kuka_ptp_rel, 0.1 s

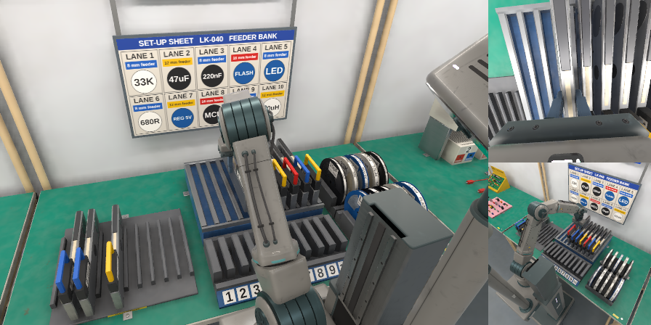R joints 85 36 -21 85 15 58 -16, -26 -578 141, 0 -6 -100, -100 6 0, 22. Torso joints 492. Base. Camera 283 298 827, -30 -76 -58, -94 35 3

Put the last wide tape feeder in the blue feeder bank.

PTP_REL {A1 0.05, A2 0.71, A3 0.15, A4 0.51, A5 0.22, A6 -0.95, A7 -0.16}
GRIP(0.0)
